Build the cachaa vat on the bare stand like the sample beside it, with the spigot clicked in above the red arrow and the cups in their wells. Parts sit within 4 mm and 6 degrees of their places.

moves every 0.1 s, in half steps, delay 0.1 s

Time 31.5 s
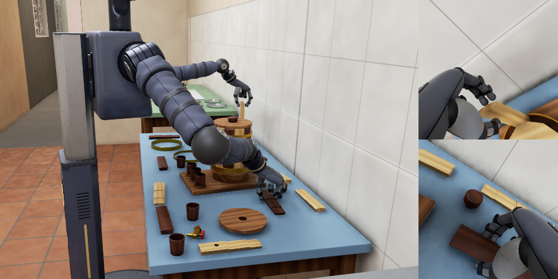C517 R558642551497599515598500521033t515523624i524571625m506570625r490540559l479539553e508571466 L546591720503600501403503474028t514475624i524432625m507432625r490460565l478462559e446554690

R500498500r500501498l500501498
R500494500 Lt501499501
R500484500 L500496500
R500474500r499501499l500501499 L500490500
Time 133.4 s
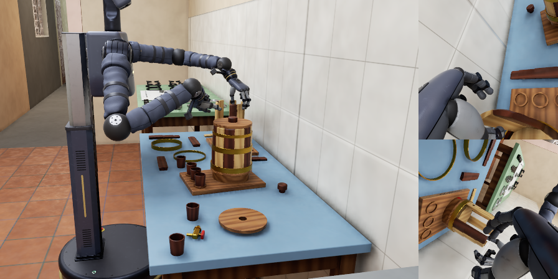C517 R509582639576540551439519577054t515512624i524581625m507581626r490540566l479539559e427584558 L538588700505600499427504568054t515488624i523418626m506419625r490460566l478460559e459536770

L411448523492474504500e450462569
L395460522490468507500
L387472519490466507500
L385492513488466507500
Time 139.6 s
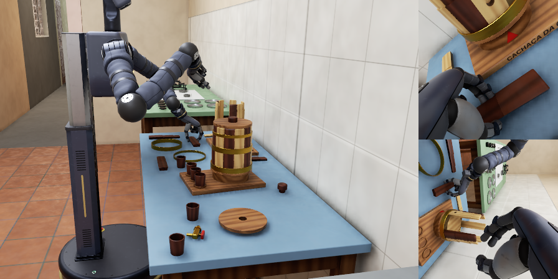C517 R499556638560571537453495588022t516529624i523566625m506565625r490540565l479539559e442565549 L482642729500600500403500477032t515477624i524429625m506429625r490460564l479461558e425564792

R483442517498524538500 L500484500i499511498m499512497r500500497l501500498
R485448521498526536500 L500472502502500500500l500500498
R489452525498526534500 L498462508504502500500t501479494r500500497l500500498
R492456529500528534500 L495456512506506498500
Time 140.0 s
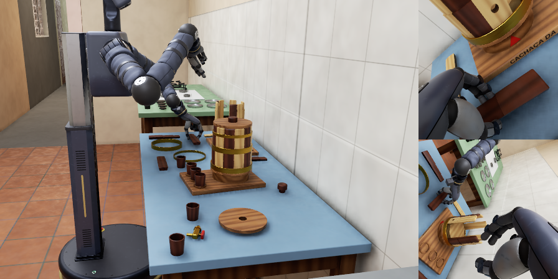C517 R495544642545586525472487595027t515525624i524568625m506568625r490540566l478539560e454551549 L482638730500600501403501477032t515477624i523430625m506430626r490460561l479461555e426562793

R492464533498530534500 L488460527514512493500m500510496r500499497l500499498
R492470537498530532500 L482464539523518489500
R496476538498532530500 L481468547531524484500e472472526
R498482540498532528500 L483468545537530482500r500499498l500499498e471472524
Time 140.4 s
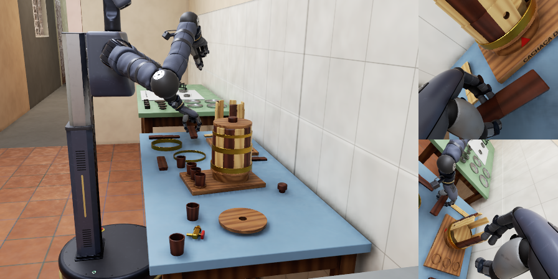C517 R493537649527595516497484599028t515525624i524568625m506568625r490540566l478539560e468546557 L479629736507599513401509488032t515477624i524430625m506430625r490459558l479460553e422557797

R499488542498534528500 L492462529539532482500e481480515
R501494542498536526500 L504456506541534481500e502488504
R503502542499536524500 L515452477541534479500r499499499l500499500e529500486
R505506544499538524500 L519450455541532479500e549508475
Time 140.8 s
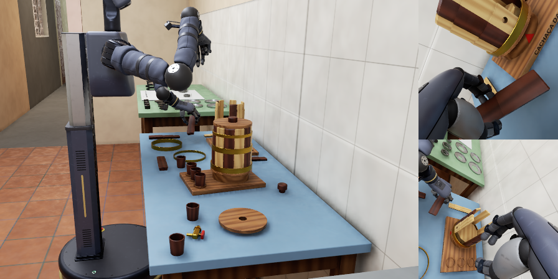C517 R492536657510599509525489596028t515525624i524568625m506568625r490540566l478539560e479542567 L479620742527589537404522516032t515477624i524430625m506430625r490458556l478459551e418553800

R507510546499538522500 L522452439541532481500e562512464
R507516546501538520500 L522456435541532481500e566514458
R509522548503540518500 L520458431541532479500e565512456
R509526548503542518500 L518460431541532479500e565506452
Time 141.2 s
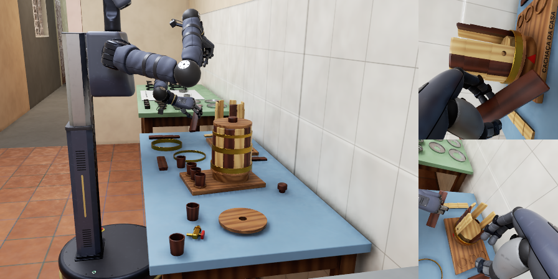C517 R494539669495600508556496583027t515525624i524568625m506568625r490540566l478539560e487539579 L486608728553566553417526550032t515477624i524430625m506430625r490458556l478458551e434556791

R509530548503542516500 L516460429541534481500e563498450
R511534547505540514500 L514462429541534481500e559492450
R511538545507540514500 L514462431541532479500e555490451
R511542545507542512500 L512462431541532479500e541496457
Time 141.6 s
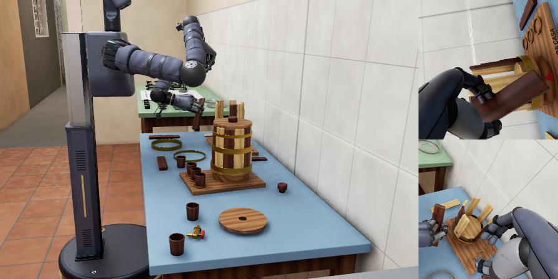C517 R495545678487598513576501565027t515525624i524568625m506568625r490540566l478539560e490540586 L489600715572543555433519572032t515477624i524430625m506430625r490458556l478458551e444555783

R511546541507540510500 L510460431539534482500e530498464
R510548539506536508500 L506462434539532482500
R506544532506528506500 L504466442535528484500
R503536522504518504500 L505470450529524486500
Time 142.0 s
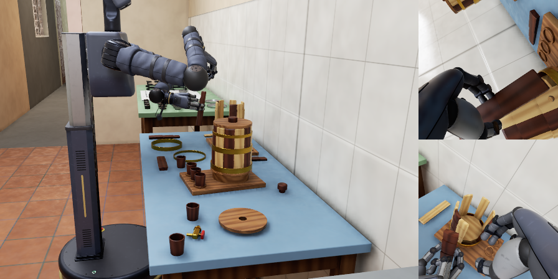C517 R497555687485596522591505542027t515525624i524568625m506568625r490540566l478539560e492545594 L492591700588517545454503589032t515477624i524430625m506430625r490458556l478458551e452554774

R501524512502510502500 L504478466521518491500
R498516506 L501486478514512493500
L499494490
R498502502
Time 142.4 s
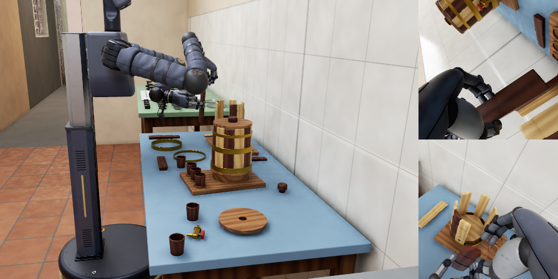C517 R498560689485596524593505536027t515525624i524568625m506568625r490540566l478539560e492549597 L493586693593505536465492593032t515477624i524430625m506430625r490458556l478458551e457550769

L500500500500500500500
hold
Rt500505500i500497500m500496500
R498504502500500498500t500506500i500496500m500495500
R496512504i500496500m500495500
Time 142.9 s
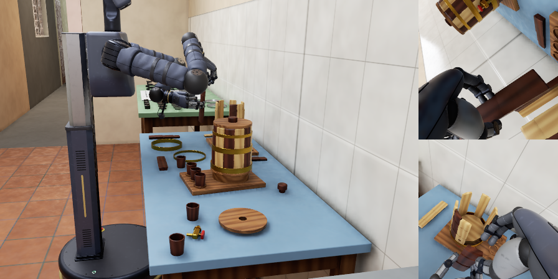C517 R498560690486596524593505536023t515528624i524566625m506566625r490540566l478539560e492549597 L493586693593505536465492593032t515477624i524430625m506430625r490458556l478458551e457549769

R494522508498498498500t500505500i500496500m500495500
R493530510498498496500t500504500i500496500m500495500
R493536512t500504500i500496500m500495500
R493536510t500504500i500495500m500495500
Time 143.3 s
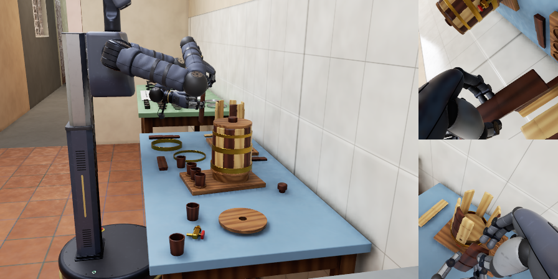C517 R496566691488597523593503537012t515534624i524561625m506560625r490540566l478539560e491551598 L493586693593505536465492593032t515477624i524430625m506430625r490458556l478458551e457549769

R496528508500498500500t500504500i500495500m500495500
R498518504t500499500i500495500m500500499 Lt500479494i499511497r500499500
R498508502t500505498i500499499m500497498
Rt501514495i499496498m499494497r500500498l500500498
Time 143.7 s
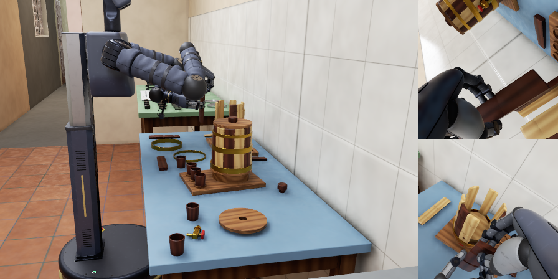C517 R496571693487597523593503538009t515533625i524557626m507558625r490540566l478539560e490555598 L493586693593505536465492593032t515477624i524430625m506430625r490457556l478458551e457550769

Rt502522492i498493496m499491496r500500497l501500497
Rt503523491i498490496m499489495r500500497
Rt503521492r500500497l501501497
Rr500500497
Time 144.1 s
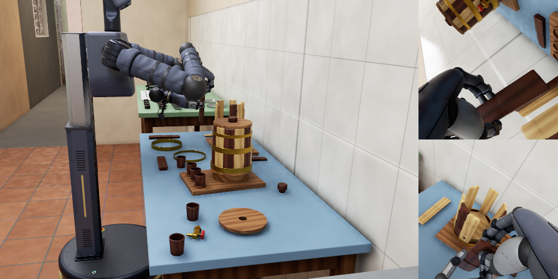C517 R496571693488597523593503538006t515537624i524557625m506557625r490540563l479540556e490555598 L493586693593505536465492593032t515477624i524430625m506430625r490457556l478458551e457550769

Rr500500497l500500498 Lt500484496i499508498m500507498
Rr500500497l500500498 Lt500494499i500503499m500503499
Lt500501500i500499500m500499500
Rr500501497l500501498 Lt500502500i500498500m500498500
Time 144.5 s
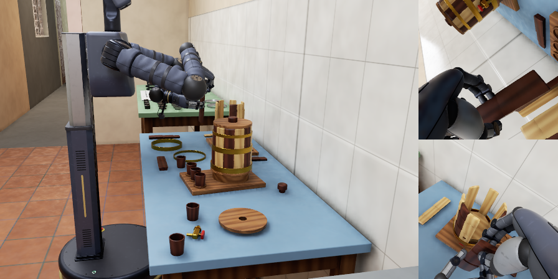C517 R496571693487597523593503538006t515536624i524557625m506557625r490540559l479540554e490555598 L493586693593505536465492593033t515478624i524430625m506430625r490457556l478458551e457550769

Lt500503500i500497500m500497500
Lt500504500i500496500m500496500
Rr500501499l500501499 Lt500508500i500491500m500491500r500502503l501502503
L500500500m500492500r500503504l500501503
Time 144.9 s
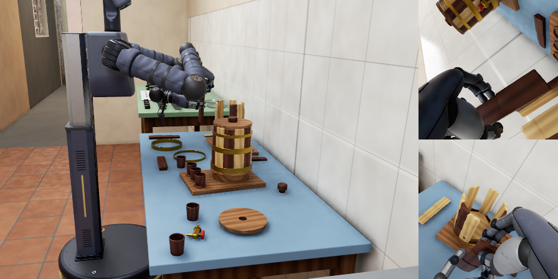C517 R496571693487597523593503538006t515536624i524557625m506557625r490541557l478541552e490555598 L493586693593505536465492593041t515482624i524426625m506426625r490457556l478458551e457549769

Lr500500505l500501504
Rm499490496r499501499l500500499 Lr500500503l500501502
Lr500500502l500500502
Lr500500502l501502503
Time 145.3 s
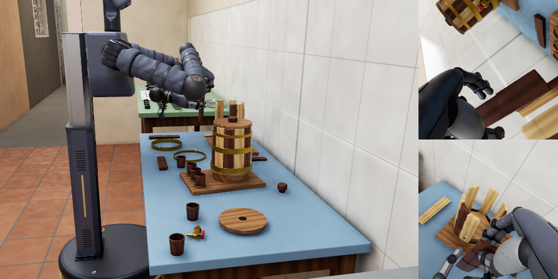C517 R496571693487597523593503538006t515536624i524557625m506557625r490542556l478542551e490555598 L493586693593505536465492593054t515488624i524419625m506419625r490459561l478460555e457549769

Lr500500502
L498498500r500500502l501501503
L496498498r500500502
L488498495r500500502e506500492
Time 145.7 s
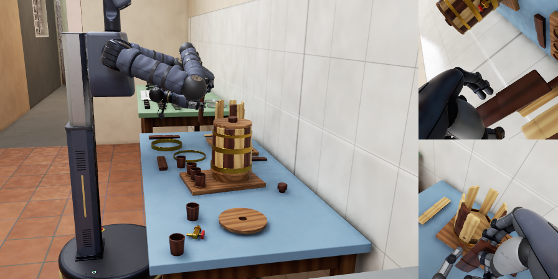C517 R496571693487597523593503538006t515536624i524557625m506557625r490542556l478542551e490555598 L493586693593505536465492593054t515488624i524419625m506419625r490459564l479461559e457549769

L477498491500500502500
L471496486504498508500r500501501
R502500500 L471494482509494517500
R506504500500498498500 L477490479512490527500
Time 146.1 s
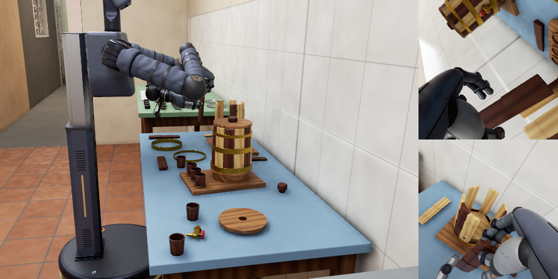C517 R496571693487597523593503538006t515536624i524557625m506557625r490542556l478542551e490555598 L488586690593508537464489593054t515488624i524419625m506419625r490460566l479461560e458551767

R514508499498492498500 L483488479514488537500
R526514500498484498500 L487490485515488545500e518486469
R538520504498478498500 L489494491515490551500
R549528507498472496500 L488498499511494555500
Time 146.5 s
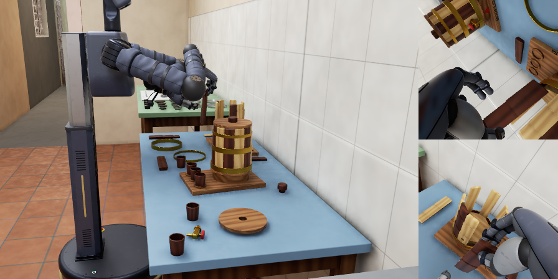C517 R500573693487597521589502545006t515536624i524557625m506557625r490542556l478542551e490555597 L484584687584529546463469587054t515488624i524419625m506419625r490460566l479461559e462550760

R555532511498468494500 L484504507507496556500
R553530515498468494500 L481512517501496556500
R545526517498474496500 L478518525495496556500
R535520522500482496500 L472524538489498555500
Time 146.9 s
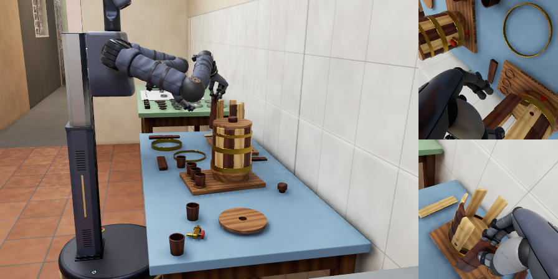C517 R511580695486598515577501564006t515536624i524557625m506557625r490542556l478542551e489556595 L480587689564558550477453585054t515488624i524419625m506419625r490460566l479461559e462548761

R526514524500488498500 L469530546483498553500
R515508523 L463538558475498550500
R507502522 L460546571471496544500
R505502514500500498500 L457554583468494538500
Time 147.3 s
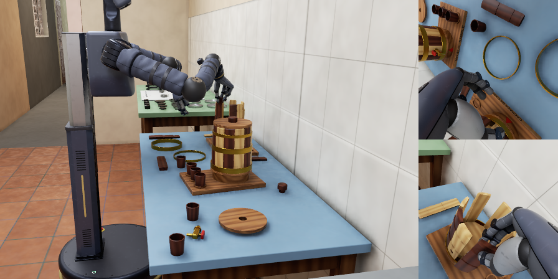C517 R516583700486598514572501570006t515536624i524557625m506557625r490542556l478542551e490556599 L472595699536584540493460591054t515488624i524419625m506419625r490460566l479461559e451551777

R502500508 L453558591468490530500
R500500504500500500500 L452560597469488522500
L452562599473486514500
L454564599476484507500
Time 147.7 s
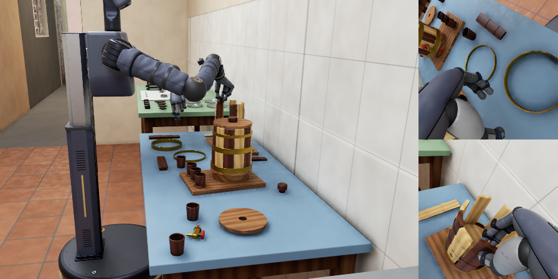C517 R517583702486598514572501570006t515536624i524557625m506557625r490542556l478542551e490557601 L461608718516597520492481598054t515488624i524419625m506419625r490460566l479461559e421553799

L452564597478484503500
L454564595482484499500
L457564587486486497500
L466556570492488496500
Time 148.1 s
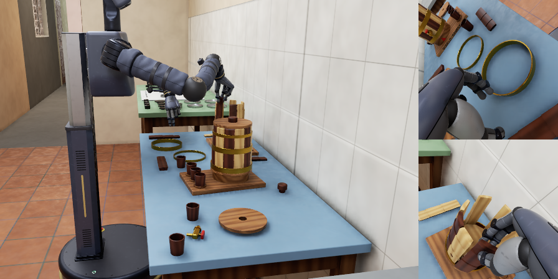C517 R516583702486598514572501570006t515536624i524557625m506557625r490542556l478542551e490557602 L451622738513599507480496598054t515488624i524419625m506419625r490460566l479461559e392544808

L475546552496492496500
L486532529498496498500
L493522512
L498510502500500500500
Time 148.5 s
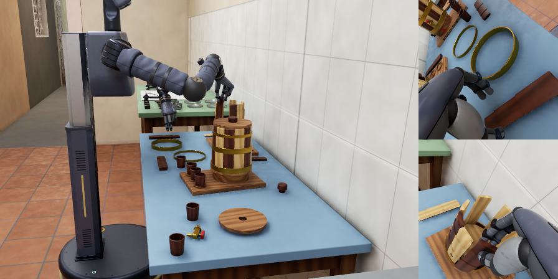C517 R516583702486598514572501570006t515536624i524557625m506557625r490542556l478542551e490557601 L446631747514599504475500597054t515488624i524419625m506419625r490460566l479461559e383540809

hold
hold
hold
R498502502500498498500i498489496r500501500 L500506500t500498500i500501500m500501500
R498506504500498496500 L500516500t501491499i500504500m500504499r500500499l500500499
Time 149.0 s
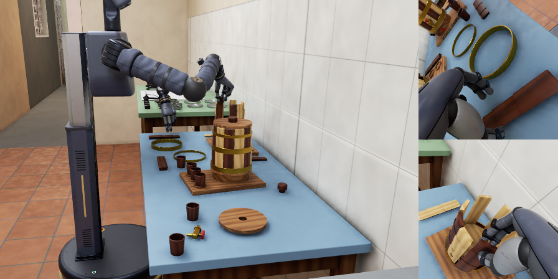C517 R516583702486598514572500570006t515536624i524557625m506557625r490542556l478542551e490557601 L446632748514599504475500597054t515488624i524419625m506419625r490460566l479461559e383540808

R498512506500498494500 L500524500500502500500t500497500i500501500m500501500r500499500l501500500
R500512508500498496500 L500530500t500490499i500505500m500505499r500500499l500499499
R504508508 L500532500t499501500i500501500m500501500r500500501l500500501
R506504508 L500528500t500494500i500504500m500503500r500500499l500500499
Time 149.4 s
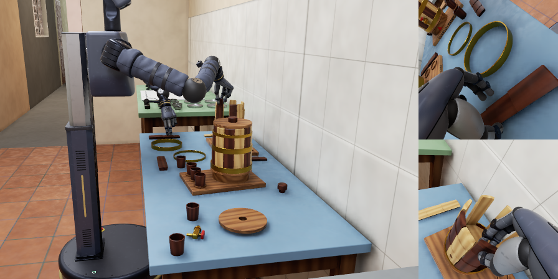C517 R517585704489598513571498571006t515536624i524557625m506557625r490543556l478542551e490558603 L446638748514599504476500597041t515480624i524424625m506423624r490460565l478461559e385544808

R504504506 L500522500t500504501i500499501m500499501r500500501l500500501
R504508504 L500516500e508506500
R500512500 L500508498i500499500e510502499
R498516496 Lt500502500
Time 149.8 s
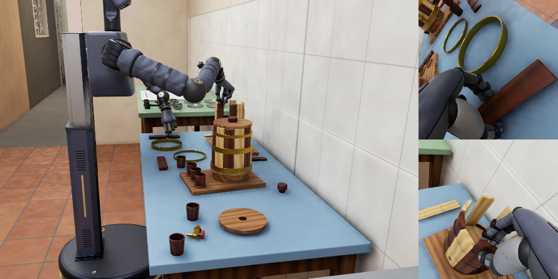C517 R518587705489599513570499571006t515536624i524557625m506557625r490543556l478542551e490558604 L447641748514599504476500597044t515482625i524423626m506423625r490460566l478461560e386545808

R498520496
R498520498 Li500499500
R498516498
R498510498
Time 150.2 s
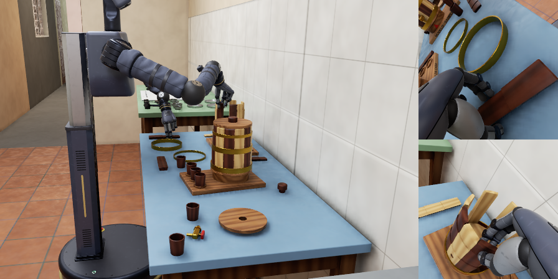C517 R517591704489598513570498571006t515536624i524557625m506557625r490543556l478542551e489560603 L447641747514599504476500597046t515484625i524423625m506423625r490460566l478461560e387545808

hold
hold
Rt501511497i498494498m500495498 Lt500495500i500505500m500505500
Rt501500500i500499500m500499500
Rt500499500i500502500m500501500 Lt500495500i500505500m500505500
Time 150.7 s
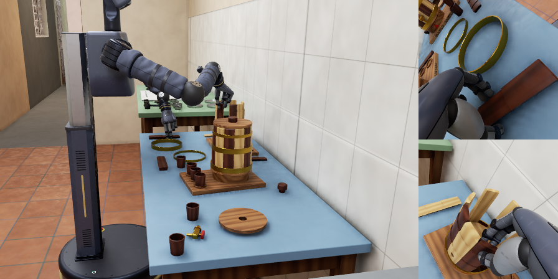C517 R517591704489598513571498571006t515536624i524557625m506557626r490543556l478542551e489561602 L447641748514599504476500597044t515483625i524424625m506424625r490460566l478461560e387545808

R500502500t500498500i501503500m500503500 Lt500495500i500505500m500505500
Rt500497500i500504500m500504500 Lt500500499i500505500m500505500
Rt500492500i500508500m500509500r500499502l500499501 Li500503500m500500499
Rm500508500r500497503l501497503 Lt501490498i499503499m500503498r500500499l501500499
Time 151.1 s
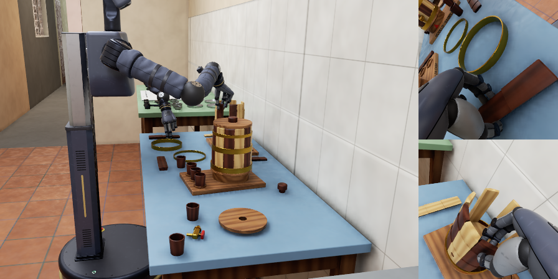C517 R517592704489598513571499571014t515532625i524561625m506561626r490543556l478542551e489561602 L447641747514599504476500597036t515480624i524430626m506429626r490460566l478461560e387545808

Ri500505500r500498506l501498505 Lt501480496i499506498m500506497r500500497l501500497
Rr500499504 Lt502476494i499509497m500510497
Li499510497r500500497l501500497
Rr500500502l500501503 Lr500500497l501500497
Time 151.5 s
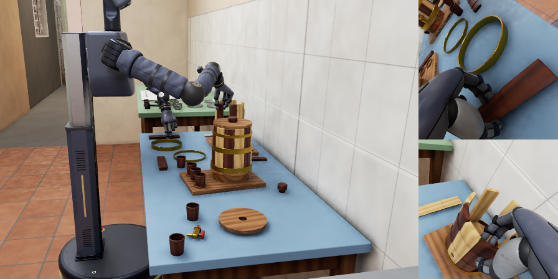C517 R517592704489598513571499571026t515526625i524567625m506568626r490540561l478539555e489561602 L447642748514599504476500597033t515477624i524429625m506429625r490460564l479461557e387545808

Rr500500502 Lt501480495m499511497r500500497
R500498500r500500502l500500502 Lr500500497l500500498
R500496500r500500502l501500501 Li499510498r500500497l500500498
R500490500r500500502l501500501
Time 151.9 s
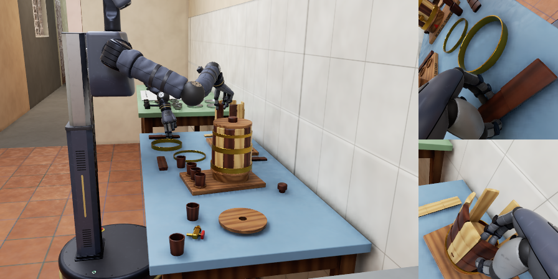C517 R517592704489598513571498571027t515526625i524567625m506568626r490540564l478540558e489561602 L447642748514599504476500597033t515477624i524429625m506429625r490460560l479461554e387545808

R500484500r500500502l501500501 Lr500499498l500499498
R498476500e508482500 L500498500
R498468500500498500500l500499501 L500496500
R496458502500492498500 L500488500t501479495r499499499l500499499
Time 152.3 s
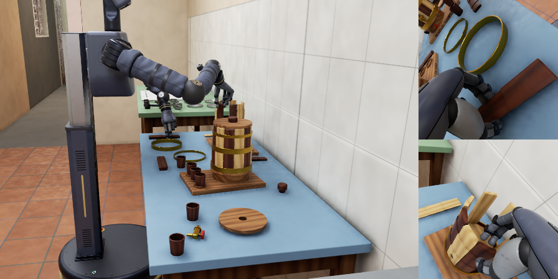C517 R517588704489598513571498571027t515526625i524567625m506568626r490540566l479540559e489559603 L447641748514599504476500597033t515477624i524429625m506429625r490459558l479460552e387545808

R492454506502486498500 L500476500
R489450511502478500500 L502462498498502498500
R485448513502472500500 L506450494496504494500r500499499l500499499
R481444517502466498500 L511442481493508488500
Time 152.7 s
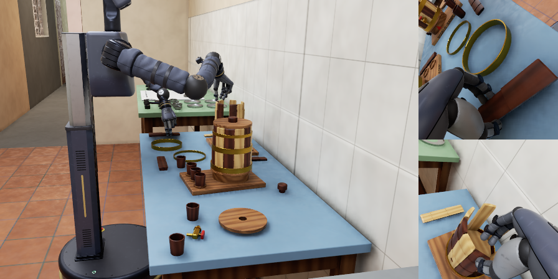C517 R515579705488598513563497578027t515526625i524567625m506568626r490540566l479539560e491554603 L447637748515599503477500597033t515477624i524429625m506429625r490459557l478459551e385543808

R479446517502464498500 L518438467489514481500
R479444519502462500500 L527434454484522473500
R477446521502462500500 L535434444480526465500
R477448521502464498500 L540436437478530461500
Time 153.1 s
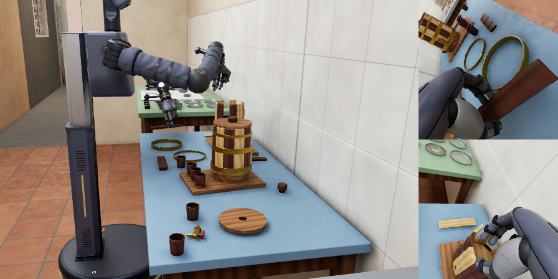C517 R511567709486598511541496591027t515526625i524567625m506568626r490540566l479539560e494549608 L451623741528596494487510599033t515477624i524429625m506429625r490458556l478458551e383539809

R475448522502464498500 L542436435475530459500
R475448522502462500500 L544434437475530457500
R475448524504462500500 L546432439475532457500
R472450526504464500500 L547432443475532457500
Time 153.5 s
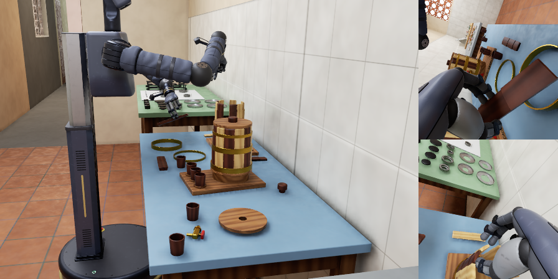C517 R506556714485598508514494599027t515526625i524567625m506568626r490540566l479539560e495543615 L461609727551581470514526595033t515477624i524429625m506429625r490458556l478458551e386543808

R470452526502464498500 L549430447475530459500
R470456526502464498500 L551428455475530459500
R468458528502462498500 L552424465475532457500e542566473
R466464528502464500500 L551422479475532457500e538578466
